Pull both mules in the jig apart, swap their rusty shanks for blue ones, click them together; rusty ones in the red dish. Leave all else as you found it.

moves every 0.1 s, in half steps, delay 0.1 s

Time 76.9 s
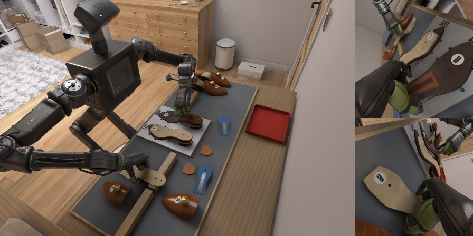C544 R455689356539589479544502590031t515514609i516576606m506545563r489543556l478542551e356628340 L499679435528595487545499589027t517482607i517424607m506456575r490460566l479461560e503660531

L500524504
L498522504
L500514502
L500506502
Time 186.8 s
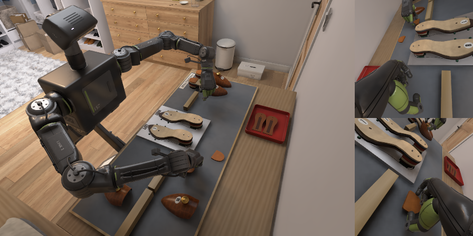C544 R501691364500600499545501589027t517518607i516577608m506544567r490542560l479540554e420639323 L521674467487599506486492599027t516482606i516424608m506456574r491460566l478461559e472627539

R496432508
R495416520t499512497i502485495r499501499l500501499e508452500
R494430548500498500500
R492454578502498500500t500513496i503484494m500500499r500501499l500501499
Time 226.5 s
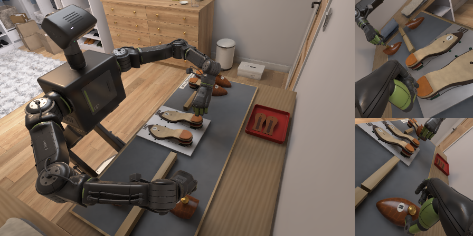C544 R492671327500600499544501590050t517505620i516593623m505547597r490538582l479537567e412629315 L513670428501600499546501589000t521456581i517451625m506457574r490460567l478461560e491628512

Rt498483503i505513501m499557528r497565540l492558540
Rt500492500m500535509r499549517l491564516
Rt499496500i502502500m500519501r501531500l496542496
Rm500508500r501512498l501513495
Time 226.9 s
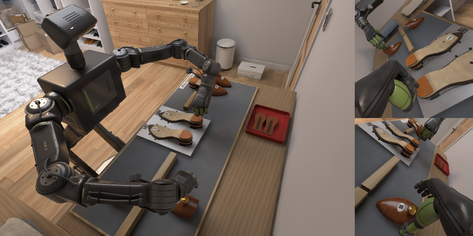C544 R492671327500600499544501590096t516489623i521606624m504600625r487598623l471596607e412629315 L513670428501600499546501589000t521456581i517451625m506457574r490460567l478461560e491628512

Rm500505500l501505497
hold
hold
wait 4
R496516500t500503501i500498501m500497500r500497500l499500500
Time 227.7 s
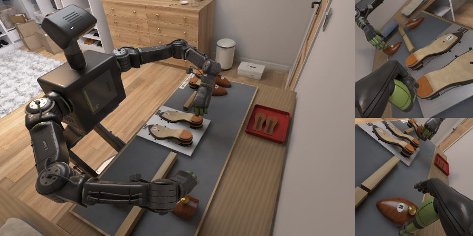C544 R492671327500600499544501590096t515488623i521606624m504606625r488607622l472603603e412629315 L513670428501600499546501589000t521456581i517451625m506457574r490460567l478461560e491628512

R496534500
R494544500
R494546500l500501499
R496540500500500500500
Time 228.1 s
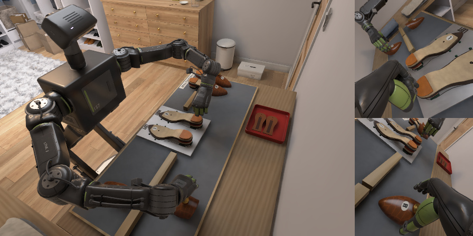C544 R491680327500600499543501590096t515491624i521602625m504603625r488604622l472601604e411633315 L513670428501600499546501589000t521456581i517452625m506457574r490460567l478461560e491628512

R496530500
R498524500
R498522500
R498520500
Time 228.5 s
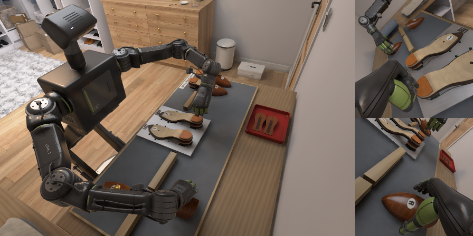C544 R491687327500600499543501590096t515491624i521602625m504603625r488604622l473599605e411636316 L513670428501600499546501589000t521456581i517451625m506457574r490460567l478461560e491628512

R498518500
R498510500
R498502502
hold
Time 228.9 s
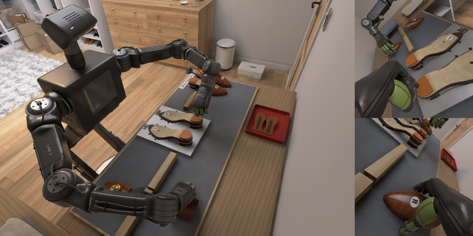C544 R491690327500600499543501590096t515491624i521602625m504603625r488604622l473599605e411638316 L513670428501600499546501589000t521456581i517452625m506457574r490460567l478461560e491628512

R498498500
Rt500506501i500497500m500495500r500495500l500494503
Ri500497500
Rt500506500i500498500m500495500r500495500
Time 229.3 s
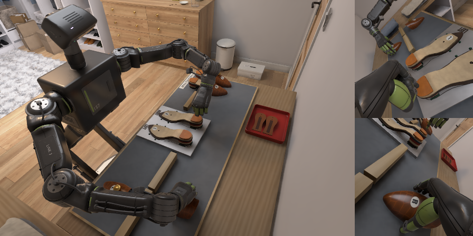C544 R491690327500600499543501590088t515495625i521597627m504600625r488600622l473594607e411638316 L513670428501600499546501589000t521456581i517451625m506457574r490460567l478461560e491628512

Rt500503500m500495500r500495500l500495502
Rt500503500m500495500r500495500
Rt500504500m500495500r500495500l500495501
Ri501509498m500495500r500495500l500496500
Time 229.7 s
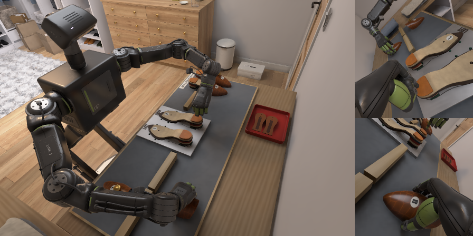C544 R491690327500600499543501590080t515500625i520595627m504594625r488594622l473589609e411638316 L513670428501600499546501589000t521456581i517452625m506457574r490460567l478461560e491628512

Rt500503500m500495500r500495500l500496500
Rt499504501i500506499m500499500r500501500l500503499
Rt500516501i500496501m500498500l500508498
Rt500528499i499488502m500495499
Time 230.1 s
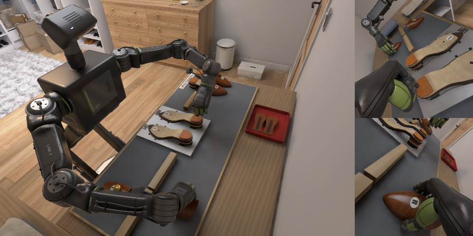C544 R491689327500600499543501590080t516502625i521600626m504593625r488593622l473590608e411638316 L513670428501600499546501589000t521456581i517451625m506457574r490460567l478461560e491628512

Rt501529498i500487503m500491500r500497500
Ri500490502m500487499r500494501l500501500
Rt499524497i500490501m501484499r500492501l500499501
hold
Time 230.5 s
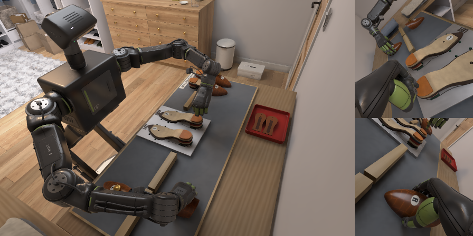C544 R491689327500600499543501590073t517506625i521594628m503595625r487594622l472594607e411638316 L513670428501600499546501589000t521456581i517451625m506457574r490460567l478461560e491628512

Rr501494500
Rt498526497i499493501m501487499
hold
hold
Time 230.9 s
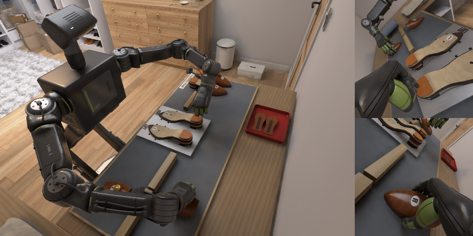C544 R491689327500600499543501590073t517506625i521594627m504594625r487594622l473593608e411638316 L513670428501600499546501589000t521456581i517451625m506457574r490460567l478461560e491628512

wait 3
Rt497526498r501494500
R498492500
R498484500
R498480500
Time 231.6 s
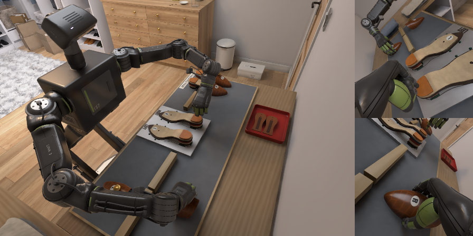C544 R491688327500600499543501590073t516505625i521593627m504594625r487594621l473593608e411637316 L513670428501600499546501589000t521456581i517451625m506457574r490460567l478461560e491628512

R498482500 L498496502
R498488502
hold
hold
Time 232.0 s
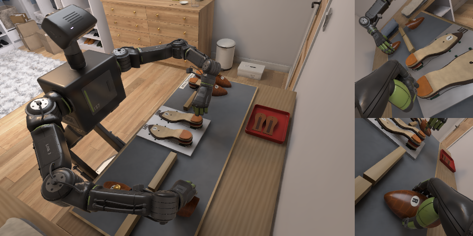C544 R491686327500600499544501590073t516505625i521593627m504594625r487594621l473593608e411636316 L513670428501600499546501589000t521456581i517452625m506457574r490460567l478461560e491628513

hold
R496476500e504486498 L498486502
R496452502e502472496 L500476508502496500500
R495430516 L503480528502488502500
R494422536 L506494548504478504500
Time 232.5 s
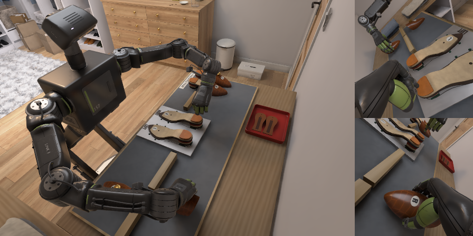C544 R491680328500600499543501590073t516505625i521593627m504594625r487594621l473593608e410632315 L514667429501600500544500590000t521456581i517451625m506457574r490460567l478461560e490627515

R491440569 L509504562504472506500
R489466595 L513506569504468506500
R487488605e498492498 L514504571504468506500
R485496605 L513504569506468506500
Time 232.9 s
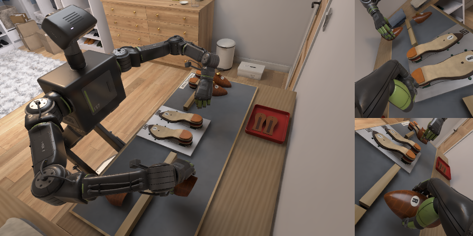C544 R490669344500600499543501590073t516505625i521593627m504594625r487594621l473593608e409629314 L516668443496600503524499597000t521456581i517452625m506457574r490460567l478461560e483627526

R485498605t497526497r501493500 L511506570506468506500
R485500607502498502500 L511506570506468504500
R485498607 L511504570506468504500
R485498607e529490519 L511506566506470506500
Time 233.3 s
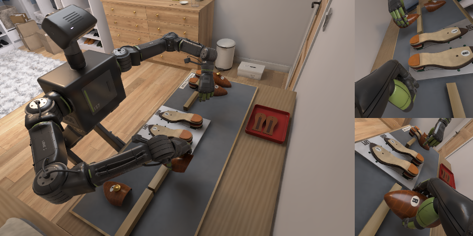C544 R487670367499600499543501590073t515505625i521593627m504594625r487594621l473593608e413629316 L519670458491599505500495600000t521456581i517452625m506457574r490460567l478461560e476627535

R485498605 L508514546504478504500e479496523
R485496605 L503520526502488502500
R487496605 L500512510
R485500603 L498504502502498500500
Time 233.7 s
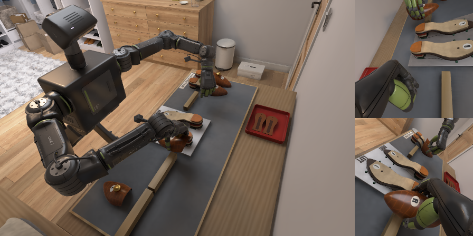C544 R485669390499600499543501590073t515505625i521593627m504594625r487594621l473593608e420626322 L521673467488599506487492599000t521456581i517452625m506457574r490460567l478461560e472626539

R485498605
R485496607
R485496605
R485498605e547486560
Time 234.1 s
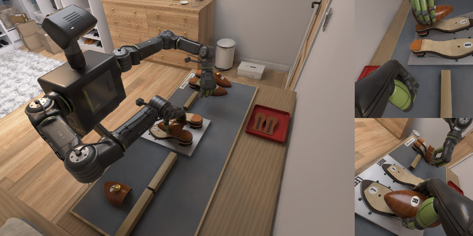C544 R483670413499600499543501590073t515505625i521593627m504594625r487594621l473593608e431624332 L521673467488599507486492599000t521456581i517452625m506457574r490460567l478461560e472626539

R485498605e547480570
R485502603502498500500t499526498i499494501e544490570
R486524591e537508566
R490544573e529514557
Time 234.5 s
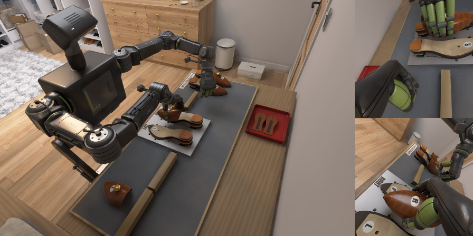C544 R480670436499600500542501591073t515505625i521593628m504594625r487594621l473593608e440622347 L521673467488599506486492599000t521456581i517452625m506457574r490460567l478461560e472626539

R492554540e518526535
R495544514
R496526500
hold
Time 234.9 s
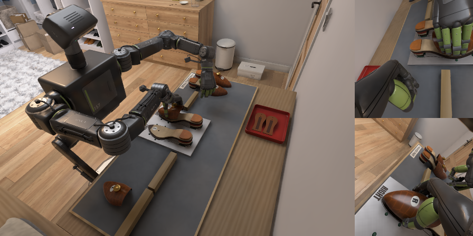C544 R479681443499600500542501591073t515505625i521593628m504594625r487594621l473593608e442627351 L521673467488599507486492599000t521456581i517452625m506457574r490460567l478461560e472626539

hold
hold
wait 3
R500496496t500527498
hold
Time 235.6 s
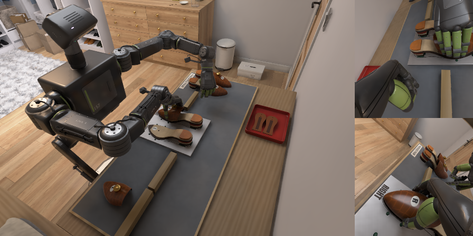C544 R479682443499600500542500591073t515505625i521593628m504594625r487594621l473593608e442627351 L521673467488599507486492599000t521456581i517452625m506457574r490460567l478461560e472626539

R498498498
hold
hold
R498502502
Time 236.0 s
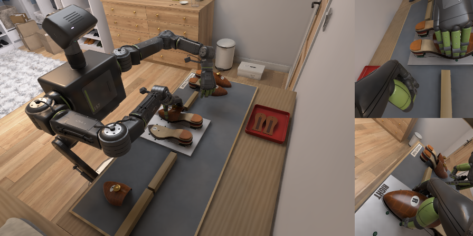C544 R480682443499600500542500591073t515505625i521593628m504594625r487593621l473593608e442627351 L521673467488599507486492599000t521456581i517452625m506457574r490460567l478461560e472626539

R498508504500502500500
R496510502
R496508500
hold
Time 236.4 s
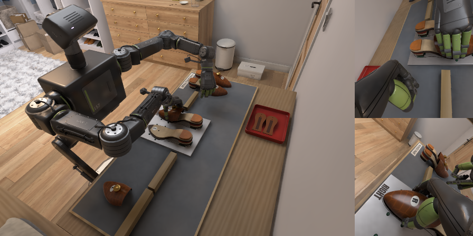C544 R480684443499600500543501590073t515505625i521593628m504594625r487593621l473593608e442628351 L521673467488599507486492599000t521456581i517452625m506457574r490460567l478461560e472626539

hold
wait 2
R500500498
R500502498
R498504500
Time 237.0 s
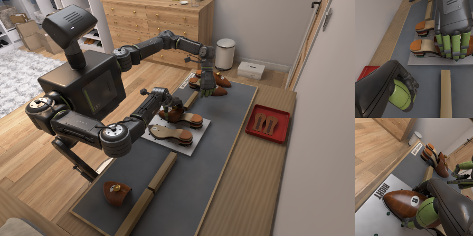C544 R480684443499600500543501590073t515505625i521593628m504594625r487593621l473593608e442629351 L521673467488599507486492599000t521456581i517452625m506457574r490460567l478461560e472626539

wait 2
Rt499520499i499496501m501490500r501495501
Rt499507500i500499500m500497500r500498500
Rt500499500i500501500m500501500r500501500l500501500
Rt500497500i500503499m500503500r500503500l500503499
R498500498t500496500m500505500r500505500l500504498
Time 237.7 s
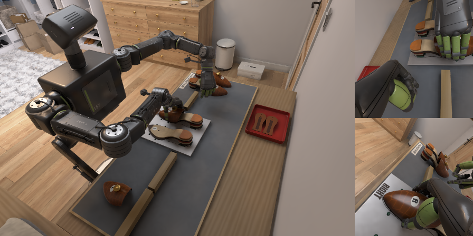C544 R480685444499600500543500590078t516502625i521595627m503596625r487595621l473593608e442629351 L521673467488599507486492599000t521456581i517452625m506457574r490460567l478461560e472626539

Rt500489499i500506498m500508500r500509500l500508496
Rt500489499i501511497m500505500r500507500
Rt500493499i501514496r500503500
Ri500509497
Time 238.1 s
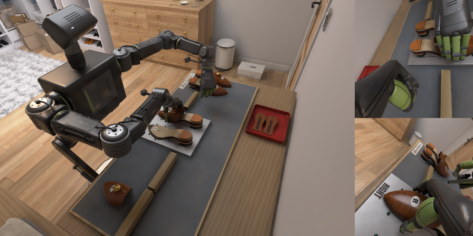C544 R480685443499600500543501590096t515491624i521602625m503602625r487603622l473598605e442629351 L521673467488599507486492599000t521456581i517452625m506457574r490460567l478461560e472626539

Ri500501500
Ri500496501
hold
hold
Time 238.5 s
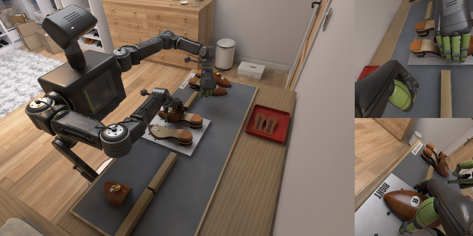C544 R480685443499600500543501590095t516492624i521602625m503602625r487602621l473599605e442629351 L521673467488599507486492599000t521456581i517452625m506457574r490460567l478461560e472626539

hold
R496494500 L496494498
R496476500 L494478496500502500500
R496454496 L488462493498506498500
R493428488 L467460478496516496500
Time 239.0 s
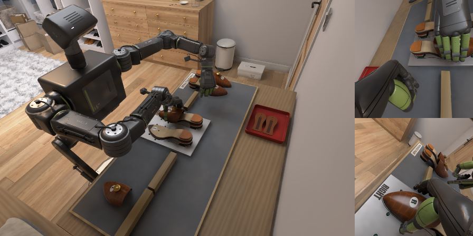C544 R480682443499600500543501590095t516491624i521602625m503602625r487602621l473599605e442628351 L520671467488599506487492599000t521456581i517452625m506457574r490460567l478461560e472626539

R487414475e489450479 L444470463496526496500
R471430447l499503499 L430482453496534494500
R460458420 L425492450494536494500
R453482406 L425496450494536494500
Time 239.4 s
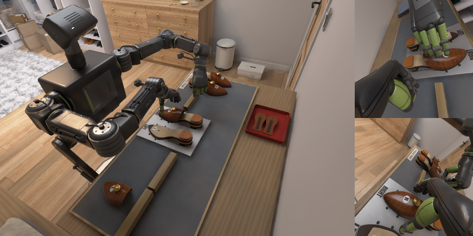C544 R475666433499600500543500590095t515491624i521602625m503602625r487602621l472601604e436619341 L507666458494600505511496599000t521456581i517452625m506457574r490460567l478461560e473626538

R451496400498500502500 L427496450494536494500
R451500400e432504419 L428496452494536494500
R451500402498500500500e424500424 L430498455494534496500
R451500402e416506426 L438498461494530496500e517496487
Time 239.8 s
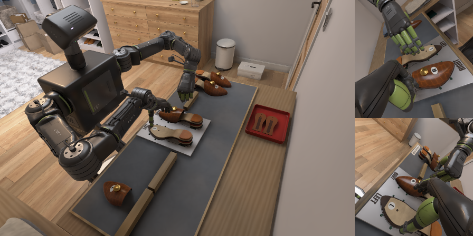C544 R464666412499600500543501590095t515491624i521602625m503602625r487602621l472602604e421620322 L492666447499600502536499593000t521456581i517452625m506457574r490460567l478461560e476626535

R451500400e409508432 L452496470496522496500
R451498400 L473496483498512498500
R451500400
R451498402
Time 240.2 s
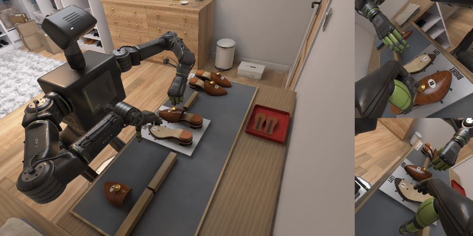C544 R454666390499600500543501590095t515491624i521602625m503602625r487602621l472602604e400622309 L486665443501600500546500589000t521456581i517452625m506457574r490460567l478461560e477626533

R451498402
R451500402498500500500
R453500400e391504485
R453498400e393502491
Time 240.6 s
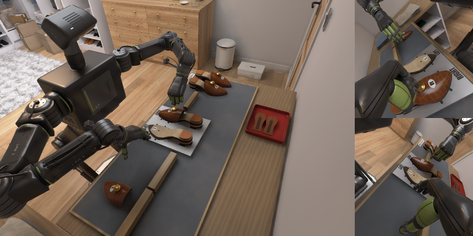C544 R443666369500600499543501590095t515491624i521602625m503602625r487602621l472602604e376625303 L486665443500600500546500589000t521456581i517452625m506457574r490460567l478461560e477626533

R453498400e400502499
R451500402e406502505
R453506404498502500500 L498498500
R460528416
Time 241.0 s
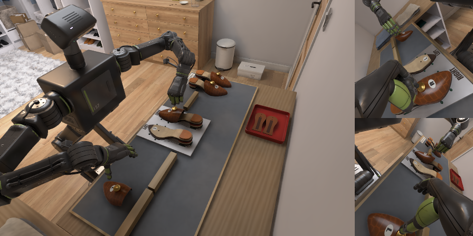C544 R434666350500600499543501590095t515491624i521602625m503602625r487602621l472602604e359625303 L486665443500600500546500589000t521456581i517452625m506457574r490460567l478461560e477626533

R469548433
R482556463
R493550486
R498530498
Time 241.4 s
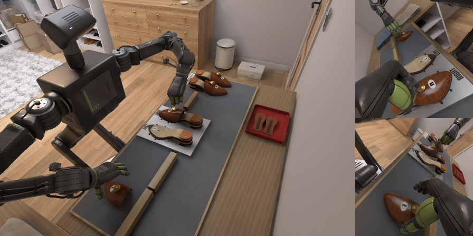C544 R428678338499600499544501590095t515491624i521602625m503602625r487602621l472602604e348627306 L486665443500600500546500589000t521456581i517452625m506457574r490460567l478461560e477626533

hold
hold
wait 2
R500498502
R502498504
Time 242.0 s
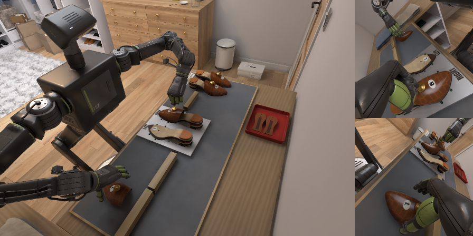C544 R428679338499600499544501590095t515491624i521602625m503602625r487602621l472602604e348627306 L486665443500600500546500589000t521456581i517452625m506457574r490460567l478461560e477626533

hold
hold
hold
L500510500
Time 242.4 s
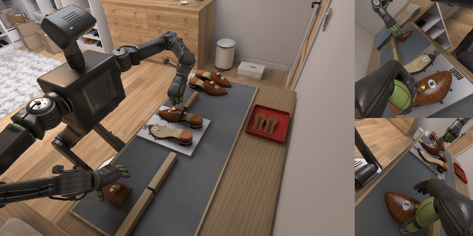C544 R429679339499600499544501590095t515491624i521602625m503602625r487602621l472602604e348627306 L486665443500600500546500589000t521456581i517452625m506457574r490460567l478461560e477626533

L502520498498498500500
L502522498
L500518500
L500516502
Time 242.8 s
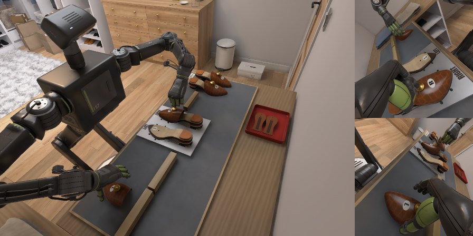C544 R429679339499600499544501590095t515491624i521602625m503602625r487602621l472602604e348627306 L486669442500600499545501589000t521456581i518452625m506457574r490460567l478461560e477627533

L500522504
L500526504
L500528506i499497501
L500532508
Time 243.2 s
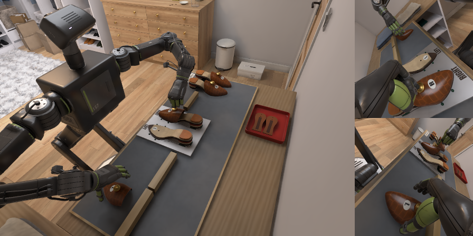C544 R428679339500600499544501590095t515491624i521602625m503602625r487602621l472602604e348627306 L486669441501600498545502589000t521456580i518456623m506457574r490460567l478461560e477627533

L502534510i499494502
hold
hold
L504520510i499494502
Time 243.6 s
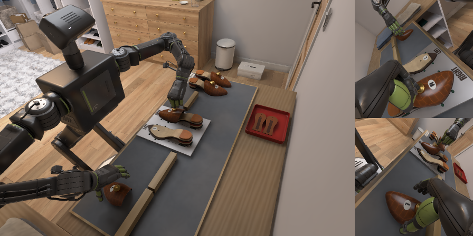C544 R428679339500600499544501590095t515491624i521602625m503602625r487602621l472602604e348627306 L486670441501600497545502589000t521457580i518457623m506457574r490460567l478461560e477627534

L502508508
L502496506i498493502
L502484504i498493502
L500478502i498493502
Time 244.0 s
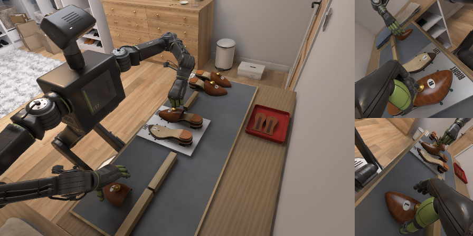C544 R429679339499600499544501590095t515491624i521602625m503602625r487602621l472602604e348627306 L486669442500600499545501589000t521456581i517453624m506457574r490460567l478461560e477627533

L498478500i500498501
Li500501500
Li501503499
hold
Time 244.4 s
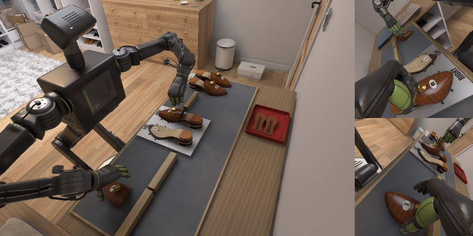C544 R429679339499600499544501590095t515491624i521602625m503602625r487602621l472602604e348627306 L486666442500600499545501589000t521456581i517450625m506457574r490460567l478461560e477626533

hold
hold
R500514500502498500500t500499500i500501500m501501500r500501500l500501500
R500528500504496500500
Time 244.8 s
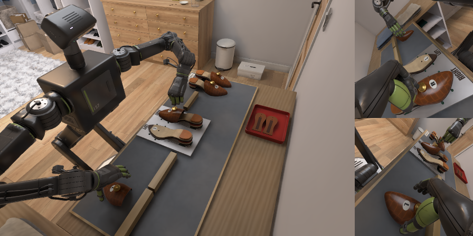C544 R429679339500600499544501590095t515491624i521602625m503602625r487602621l472602604e348627306 L486666442500600499545501589000t521456580i518454624m506457574r490460567l478461560e478626533

R500530500502496500500
R500524502
R498522502
R498520500
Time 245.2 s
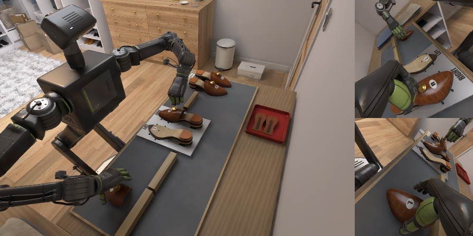C544 R429685339499600500542500591096t515490624i521603625m504603625r487603622l472601604e349629305 L486666442500600499545501589000t521456580i518454624m506457574r490460567l478461560e478626533

R500518500
R500518502
hold
R498502500
